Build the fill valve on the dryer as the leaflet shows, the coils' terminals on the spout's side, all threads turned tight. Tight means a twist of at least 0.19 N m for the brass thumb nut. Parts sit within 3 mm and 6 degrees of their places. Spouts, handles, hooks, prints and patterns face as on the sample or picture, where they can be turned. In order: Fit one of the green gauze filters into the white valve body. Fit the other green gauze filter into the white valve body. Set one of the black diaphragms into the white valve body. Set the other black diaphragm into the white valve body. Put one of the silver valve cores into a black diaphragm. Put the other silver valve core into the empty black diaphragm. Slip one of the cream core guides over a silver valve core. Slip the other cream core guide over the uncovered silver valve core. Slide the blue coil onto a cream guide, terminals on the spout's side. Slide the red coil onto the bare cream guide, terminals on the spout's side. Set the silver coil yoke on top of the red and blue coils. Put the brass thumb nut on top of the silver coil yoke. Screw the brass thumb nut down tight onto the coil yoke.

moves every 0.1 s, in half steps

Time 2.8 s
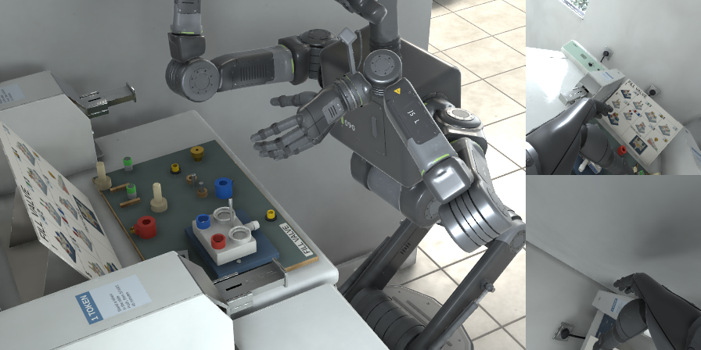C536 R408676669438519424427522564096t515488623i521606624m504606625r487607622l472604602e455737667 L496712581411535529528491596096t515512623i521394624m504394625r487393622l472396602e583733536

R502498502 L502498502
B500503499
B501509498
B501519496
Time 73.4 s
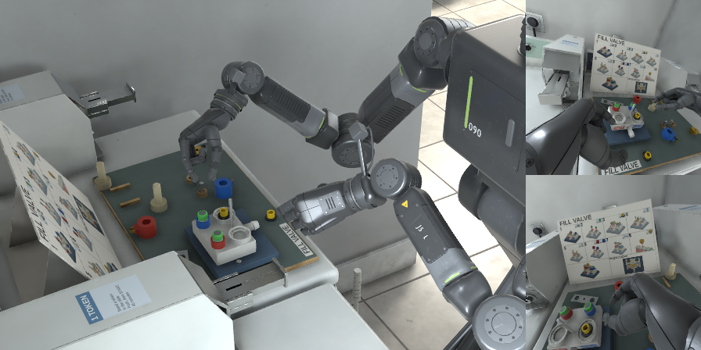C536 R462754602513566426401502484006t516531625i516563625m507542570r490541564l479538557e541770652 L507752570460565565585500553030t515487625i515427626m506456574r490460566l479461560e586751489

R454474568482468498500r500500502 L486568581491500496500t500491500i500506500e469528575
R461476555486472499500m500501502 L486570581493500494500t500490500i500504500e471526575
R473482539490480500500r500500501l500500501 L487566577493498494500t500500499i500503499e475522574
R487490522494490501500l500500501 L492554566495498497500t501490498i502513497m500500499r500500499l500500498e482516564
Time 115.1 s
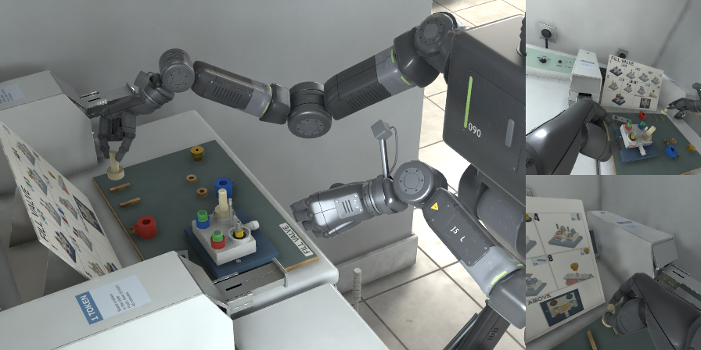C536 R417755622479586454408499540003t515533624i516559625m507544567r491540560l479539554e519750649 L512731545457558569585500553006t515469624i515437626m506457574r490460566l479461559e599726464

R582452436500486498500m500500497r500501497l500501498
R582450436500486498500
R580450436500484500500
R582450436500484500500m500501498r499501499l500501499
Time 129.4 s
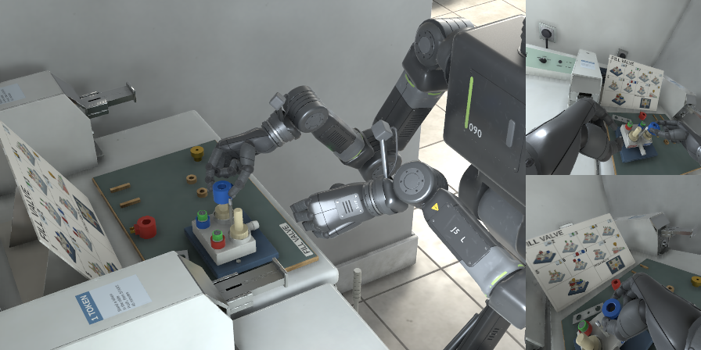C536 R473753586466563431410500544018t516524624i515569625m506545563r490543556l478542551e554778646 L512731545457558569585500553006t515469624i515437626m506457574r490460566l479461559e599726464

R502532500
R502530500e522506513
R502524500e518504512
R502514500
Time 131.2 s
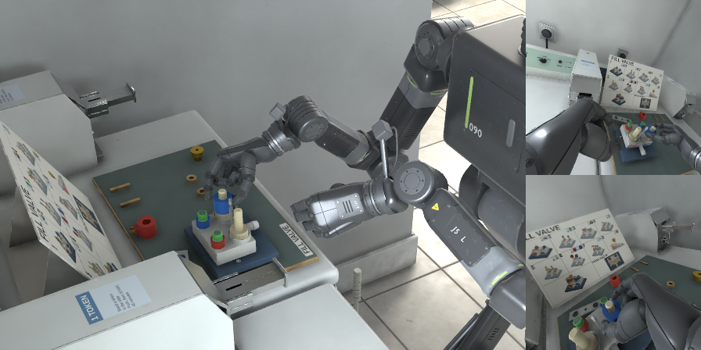C536 R473757586466563431410500544026t516518624i515575626m506543570r490541561l478540555e557779648 L512731545457558569585500553006t515469624i515437626m506457574r490460566l479461559e599726464

R502468500507486508500r500499505l501499504
R500470500511478513500r500500502l501499503
R498468502515472518500m500500501r500500502l500500502
R498466502515470518500
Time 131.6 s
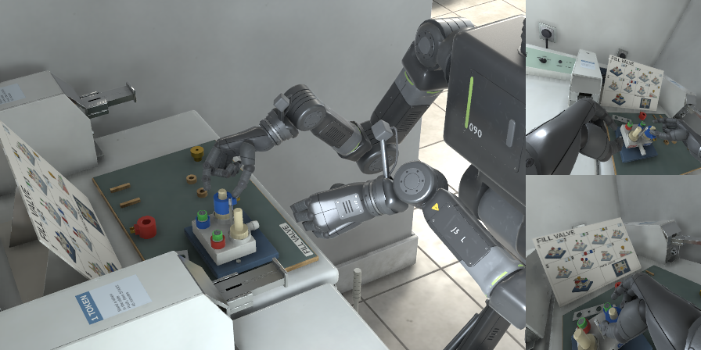C536 R473751586470566431406490531027t515518624i515576626m506543574r490540565l479539559e552776653 L512731545457558569585500553006t515469624i515437626m506457574r490460566l479461559e599726464

R496466501516470518500
R494466501516470518500
R492466500516468518500
R491468502515468518500
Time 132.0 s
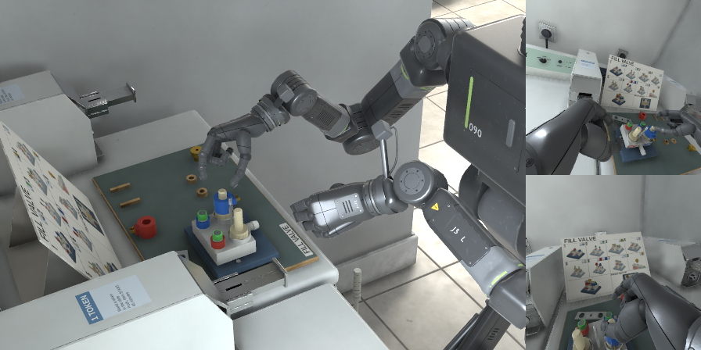C536 R472745586477571433403475508027t515518624i515576626m506543574r490540566l478539560e546769662 L512731545457558569585500553006t515469624i515437626m506457574r490460566l479461559e599726464

R487470501515468518500
R483474502516468518500
R477480501516468518500
R473486502516468518500
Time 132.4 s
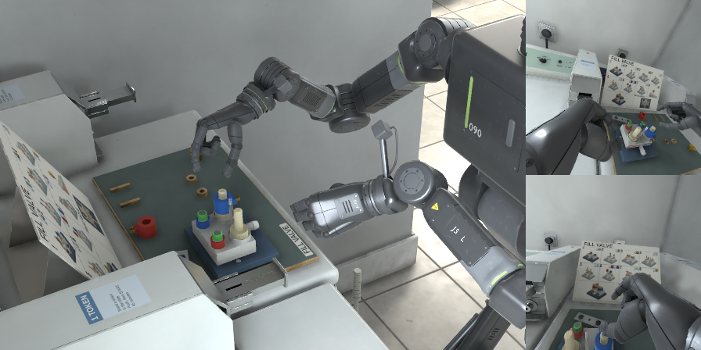C536 R468740587482576437408464483027t515518624i515576626m506543574r490540566l478539560e539760671 L512731545457558569585500553006t515469624i515437626m506457574r490460566l479461559e599726464

R472496504516470518500
R472504504516470518500
R474506505515470518500
R474510505515468518500
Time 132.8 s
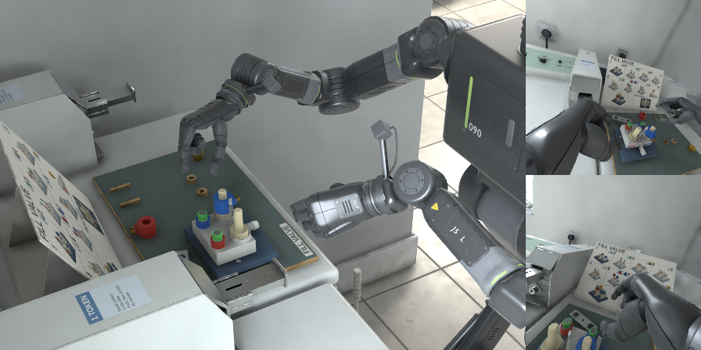C536 R462741588486581443419457459027t515518624i515576626m506543574r490540566l478539560e534752675 L511731545457558569585500553006t515469624i515437626m506457574r490460566l479461559e599726464

R477512503516470518500
R477514501516468518500
R477516501516468518500
R479516502516470518500
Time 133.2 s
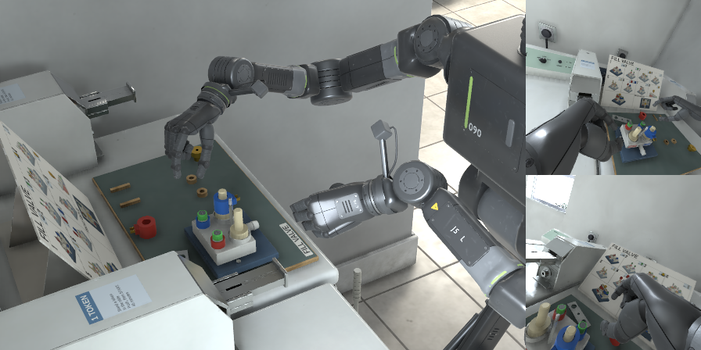C536 R457745589488585449436454438027t515518624i515576626m506543574r490540566l478539560e530747675 L511731545457558569585500553006t515469624i515437626m506457574r490460566l479461559e599726464

R481518502516470518500
R481518502516468518500
R481518502516468520500
R481518502516468520500
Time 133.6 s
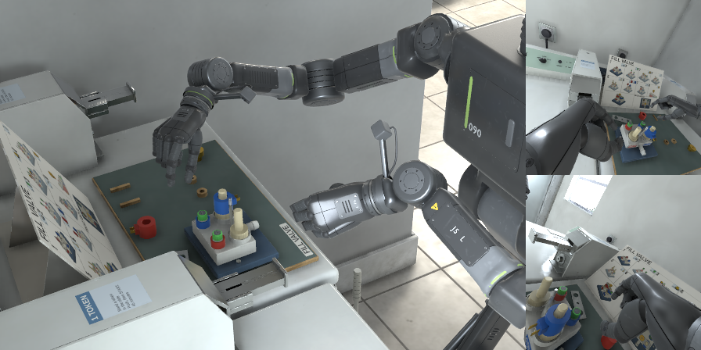C536 R452749589487589456458455421027t515518624i515576626m506543574r490540566l478539560e526745671 L511731545457558569585500553006t515469624i515437626m506457574r490460566l479461559e599726464

R481518502516470518500
R482516500516468518500
R484516500516468518500
R484518500516468518500
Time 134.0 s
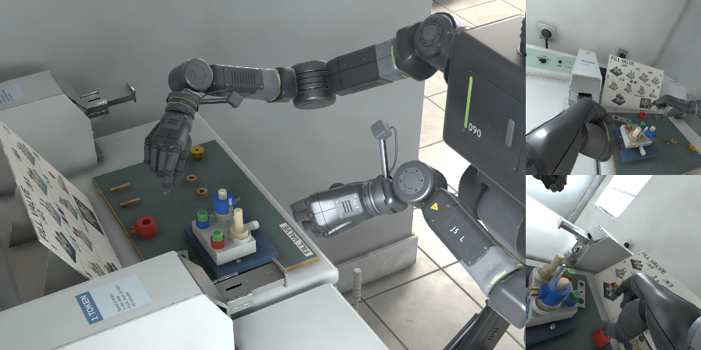C536 R448753590485592464482461410027t515518624i515576626m506543574r490540566l478539560e520743665 L511731545457558569585500553006t515469624i515437626m506457574r490460566l479461559e599726464

R481518502516470520500
R481518502516470520500
R481518502518470518500
R481516502518468518500
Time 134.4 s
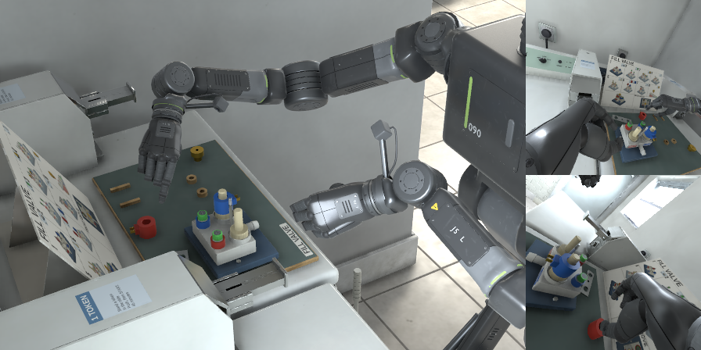C536 R443758591480594471507471404027t515518624i515576626m506543574r490540566l478539560e515739658 L511731545457558569585500553006t515469624i515437626m506457574r490460566l479461559e599726464

R483518502516468518500
R483518502516468518500
R483518502516470518500
R483518502516470518500
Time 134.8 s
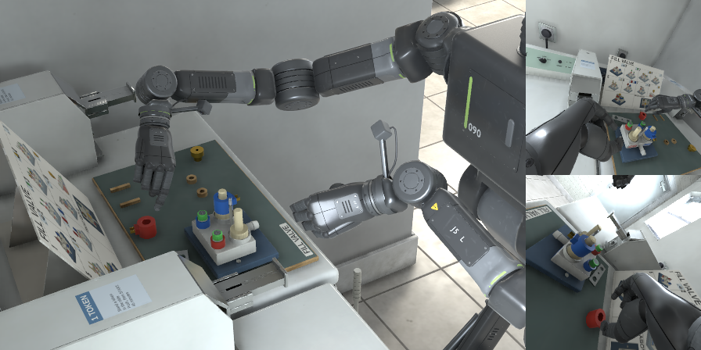C536 R439762592474594476531485406027t515518624i515576626m506543574r490540566l478539560e511734651 L511731545457558569585500553006t515469624i515437626m506457574r490460566l479461559e599726464

R483518502516472518500
R485514501513476515500
R492508500510482510500
R496504501507488506500
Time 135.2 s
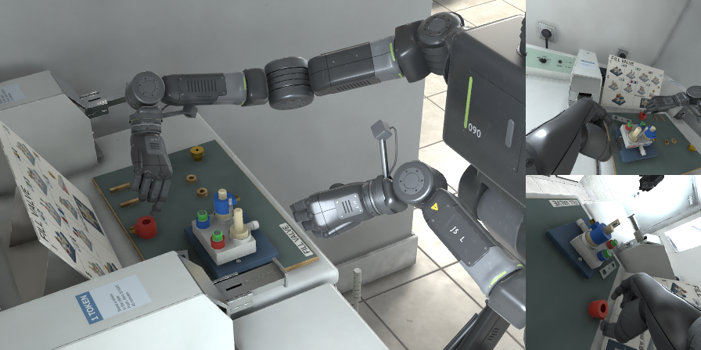C536 R435766592469593480548497412027t515518624i515576626m506543574r490540566l478539560e508730645 L511731545457558569585500553006t515469624i515437626m506457574r490460566l479461559e599726464

hold
R502498500
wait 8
R504496499
hold
hold
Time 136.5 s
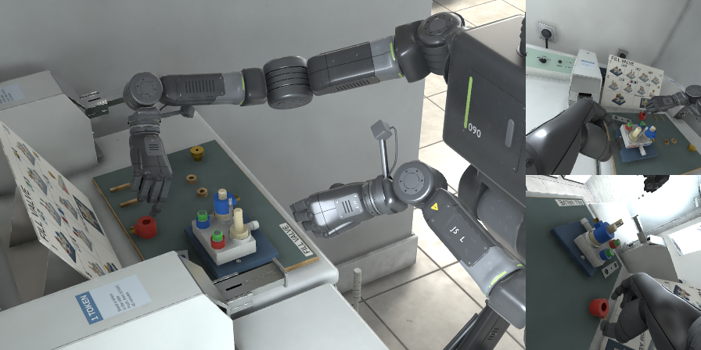C536 R435766592468593481550499413027t515518624i515576626m506543574r490540566l478539560e507729644 L511731545457558569585500553006t515469624i515437626m506457574r490460566l479461559e599726464

R504510491502500502500
R506524483
R506532481
R502532484
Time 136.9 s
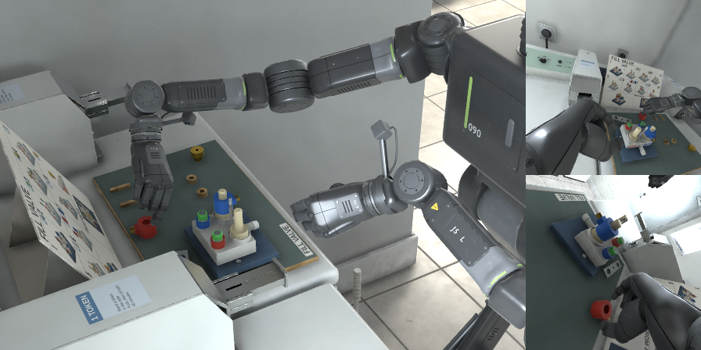C536 R435770590468593481550500413027t515518624i515576626m506543574r490540566l478539560e508731643 L511731545457558569585500553006t515469624i515437626m506457574r490460566l479461559e599726464

R499528487
R497520493
hold
R502500498
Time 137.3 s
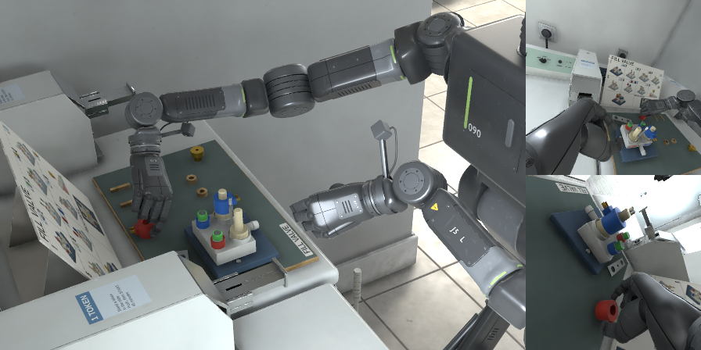C536 R435775589468593481550500413027t515518624i515576626m506543574r490540566l478539560e508731640 L511731545457558569585500553006t515469624i515437626m506457574r490460566l479461559e599726464

hold
hold
R502498500t500505500i500493500
R502500500
R502500498t500505500i500493500
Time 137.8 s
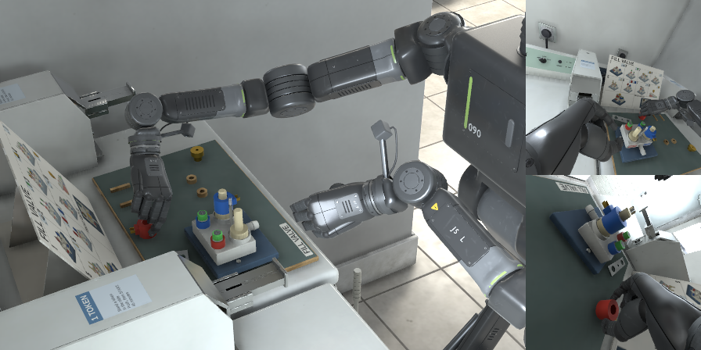C536 R434775589468593481550500413020t515521624i515570626m506543574r490540566l478539560e508731640 L511731545457558569585500553006t515469624i515437626m506457574r490460566l479461559e599726464

R502500498t500504500i500493499
Rt500501500i500496499
R504500501t500506499i500492498m500500499r500500498l501500499
Rt501511498i501489497m500500497r500500497l501500497
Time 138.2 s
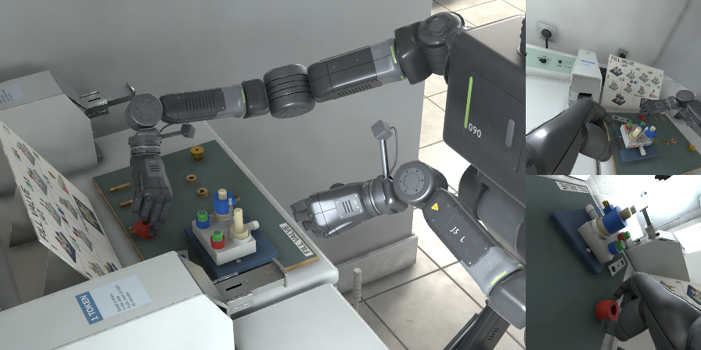C536 R435776588467593481550500413019t515522625i515568625m506543573r490540565l479539559e508731640 L512731545457558569585500553006t515469624i515437626m506457574r490460566l479461559e599726464

R502496500
R502484500502502500500i502489498m500500497r500500497l501500497
R502474498502506500500t501511498m500500497r500500497l501500498
R504468499500516502500m500500497l501500498
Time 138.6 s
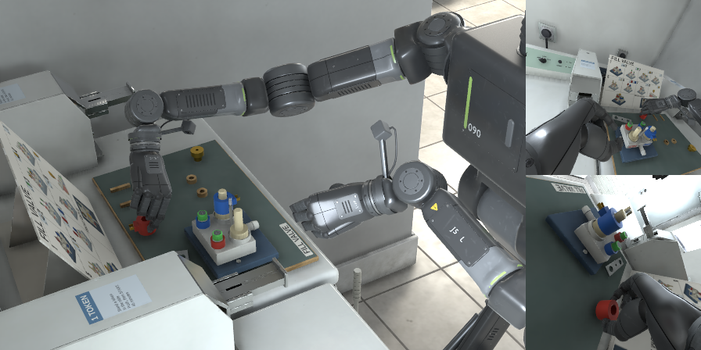C536 R434773588467593483547501412018t515522625i516567626m506543569r490540562l479539555e508731641 L511731545457558569585500553006t515469624i515437626m506457574r490460566l479461559e599726464

R507470497500526502500m500500497r500500497l500500498
R509468498500534500500
R511468494500538500500m500500497r500501497l500500498e514514540
R514468493500540500500e514512540
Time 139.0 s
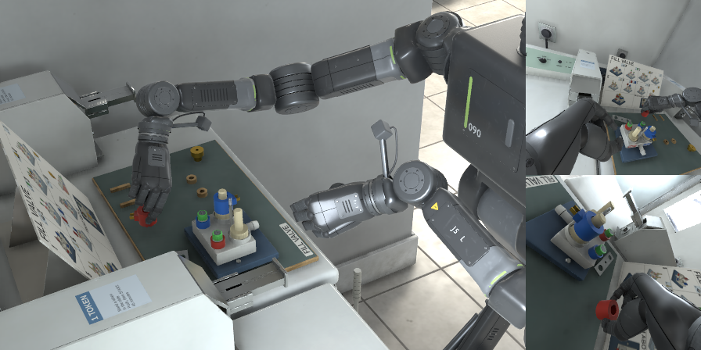C536 R436767588463593492525501403018t515522625i516567626m506543566r490540559l479539553e510735648 L512731545457558569585500553006t515469624i515437626m506457574r490460566l479461559e599726464

R517470489498540500500m500500497r500501498l500501498e513510536
R521472490498538500500
R523474491500538500500
R525476489500540500500m500501499r499501499l500501499
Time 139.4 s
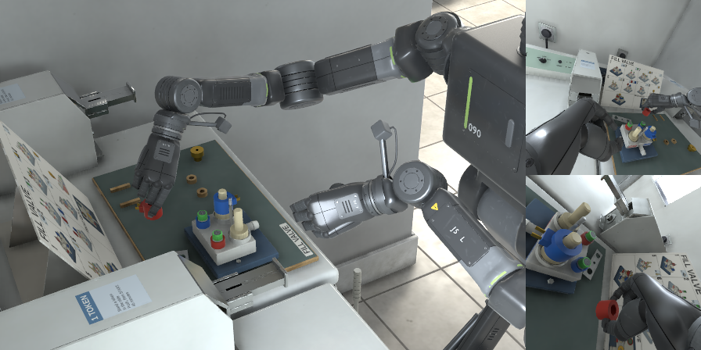C536 R439762587463593502497501400018t515522625i516567626m506543564r490541557l479540552e513737655 L511731545457558569585500553006t515469624i515437626m506457574r490460566l479461559e599726464

R526480485500540500500
R527480488500540500500
R527482488500540500500m500501499r500502499l500501500
R527482488500540500500
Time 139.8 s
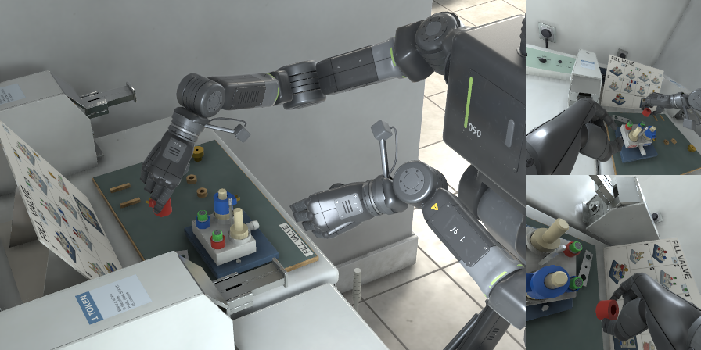C536 R444759585464593512470501405019t515522624i516567626m506545563r490543556l478542551e514738657 L511731545457558569585500553006t515469624i515437626m506457574r490460566l479461559e599726464

R528482486500540500500
R528482486500540500500
R527482488500540500500
R528480486500540500500
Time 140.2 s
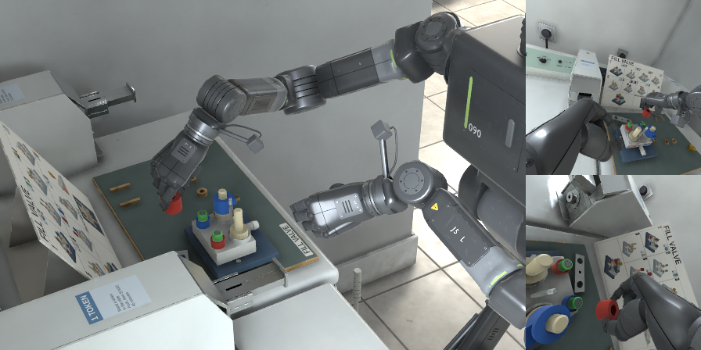C536 R449755582469593521444501417019t515522624i516567626m506545562r490543556l478542551e514739654 L511731545457558569585500553006t515469624i515437626m506457574r490460566l479461559e599726464

R525480487500540500500
R525482487500540500500
R525484489500536500500
R518488492500524500500
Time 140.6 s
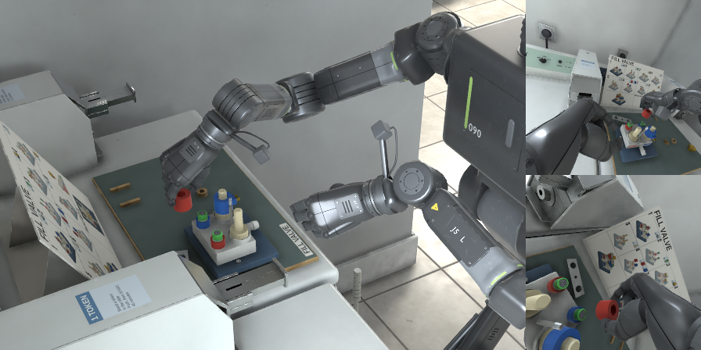C536 R454752580476593528425500434019t515522624i516567626m506545562r490543556l478542551e513740648 L511731545457558569585500553006t515469624i515437626m506457574r490460566l479461559e599726464

R509492498
hold
hold
hold
hold
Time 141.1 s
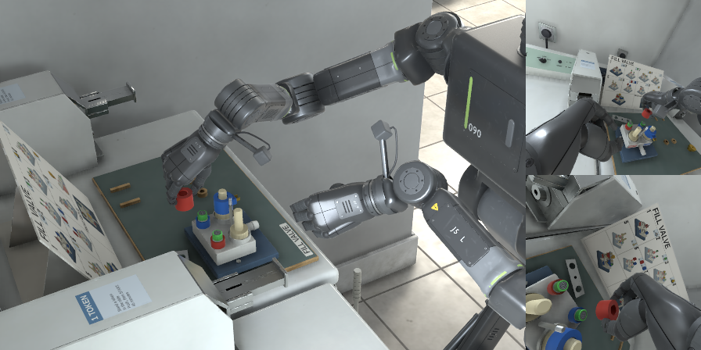C536 R455752580476593529423501436019t515522624i516567626m506545562r490543556l478542551e512740647 L512731545457558569585500553006t515469624i515437626m506457574r490460566l479461559e599726464

hold
R502500500
hold
hold
hold
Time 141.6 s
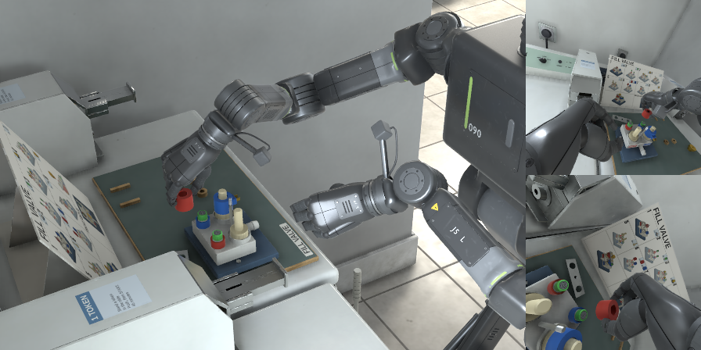C536 R455752580476593529423501436019t515522624i516567626m506545562r490543556l478542551e512740647 L512731545457558569585500553006t515469624i515437626m506457574r490460566l479461559e599726464

R511490496500516500500
R521484490500532500500t502511497i501490497
R526482485502538500500
R528482486502540500500
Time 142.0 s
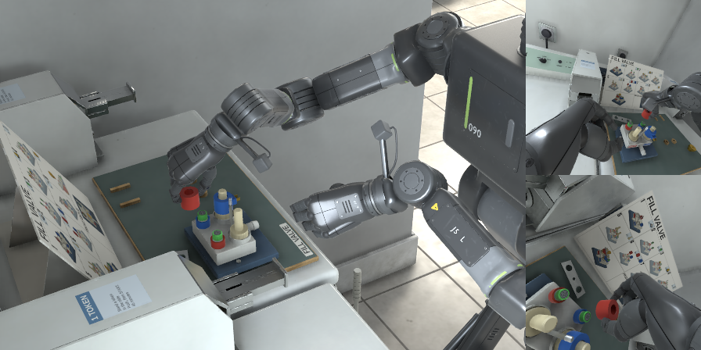C536 R458750579483593534412501453019t516522624i515568625m506545562r490543556l478542551e512740641 L511731545457558569585500553006t515469624i515437626m506457574r490460566l479461559e599726464

R525482489502540500500
R525482491500538500500
R523482491500534500500
R524482485500530502500e479454483
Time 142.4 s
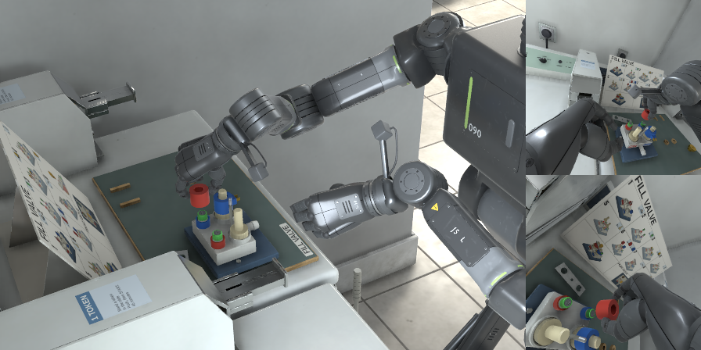C536 R463747576492593537403501477019t516523624i515568625m506545562r490543556l478542551e511739632 L512731545457558569585500553006t515469624i515437626m506457574r490460566l479461559e599726464

R521486488500528500500t500510499e460398514
R520486494500534500500e456364521
R523486499500540498500e469364503
R524484495500540498500e481376484
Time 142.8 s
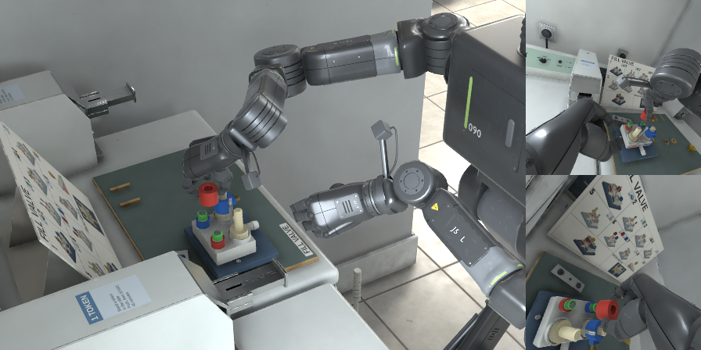C536 R468745575501592538400500501019t516522625i515567625m506545562r490543556l478542551e503716633 L511731545457558569585500553006t515469624i515437626m506457574r490460566l479461559e599726464

R524482493498540500500e492394474
R525482491498540500500t500511498e500406465 Le500500500
R526480492500540500500e505416458
R526482492500540500500e510426457
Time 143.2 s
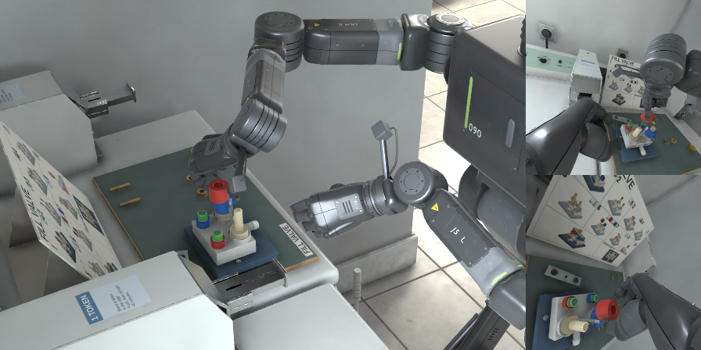C536 R473742573511592537404500529019t516522625i515567625m506545562r490543556l478542551e503696627 L512731545457558569585500553006t515469624i515437626m506457574r490460566l479461559e599726464

R526484492500540500500e513434458
R526488492500540500500e515446458
R526492492500540500500e515458458
R524502493500540500500e513472458
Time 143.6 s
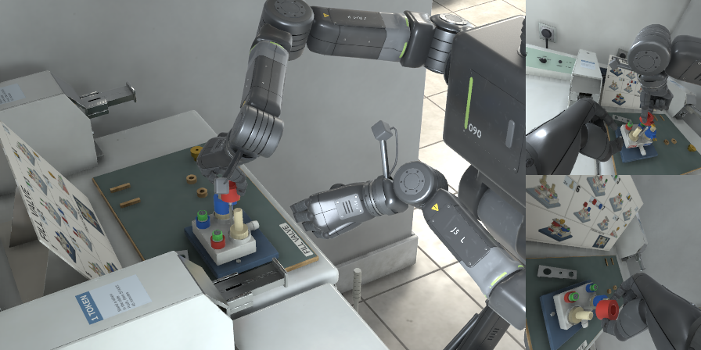C536 R478740571521593532416500554019t516522625i515567625m506545562r490543556l478542551e505685619 L512731545457557569585500553006t515469624i515437626m506457574r490460566l479461559e599726464

R520512494500538500500e512484466
R513522497500536500500e509494467
R508522500498534500500e507498471
R504516501498526500500e505500479
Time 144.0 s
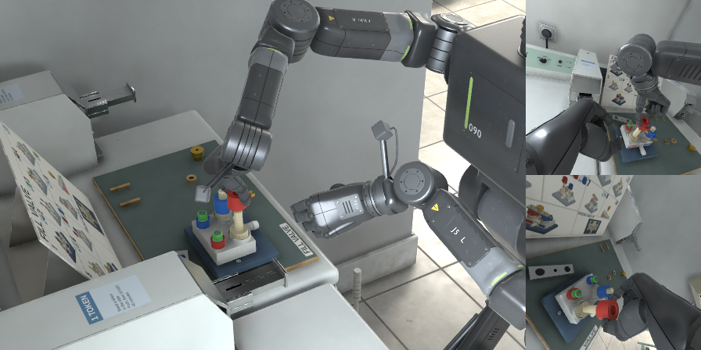C536 R481744569528593525432500573019t516522625i515567625m506545562r490543556l478542551e507682613 L512731545457557570585500553006t515469624i515437626m506457574r490460566l479461559e599726464

R502510502500516500500e505498487
Re504496491
hold
Re505490497
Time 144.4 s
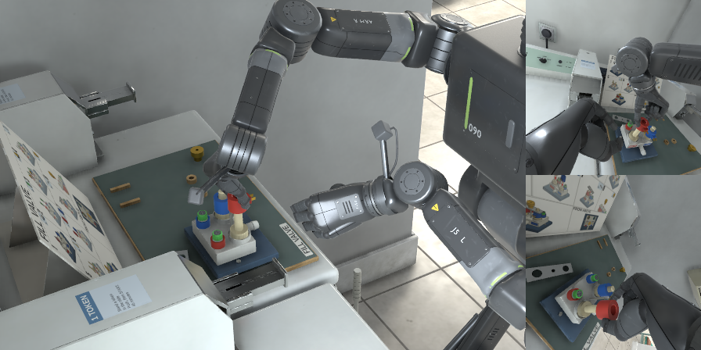C536 R481746570529593524436500577019t516522625i515567625m506545562r490543556l478542551e508682611 L512731545457557570585500553006t515469624i515437626m506457574r490460566l479461559e599726464

hold
hold
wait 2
R501506504498498498500
R501514506499496496500
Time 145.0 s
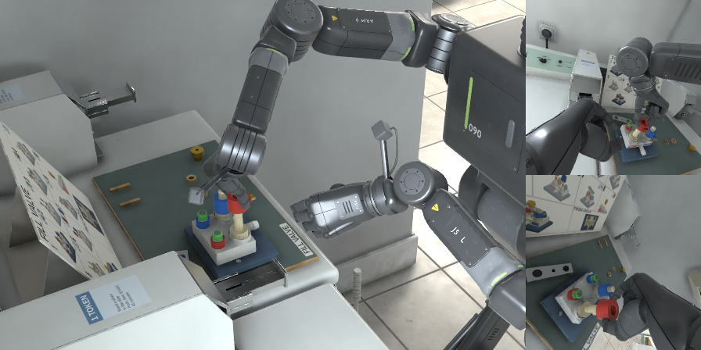C536 R480746570529592524435501576019t516522625i515567625m506545562r490543556l478542551e508681611 L512731545457557570585500553006t515469624i515437626m506457574r490460566l479461559e599726464

R501518506t499511498i501490498
R502520502500498498500e499508494
R502524502500498500500e499508494
R504528501
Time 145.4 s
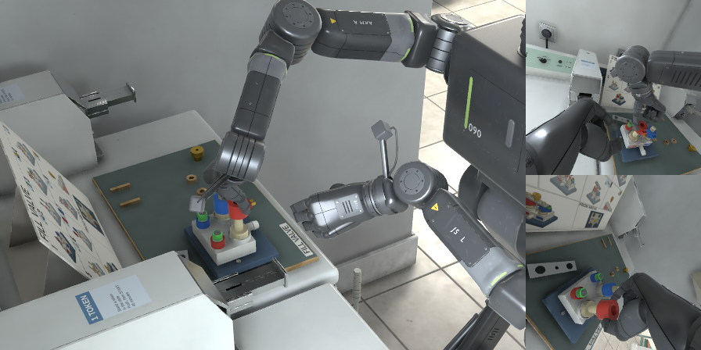C536 R480750570531592525434502575019t514523624i515568626m506545562r490543556l478542551e508682611 L512731545457557569585500553006t515469624i515437626m506457574r490460566l479461559e599726464

R503532503
R502530502
R500528502
R502522500
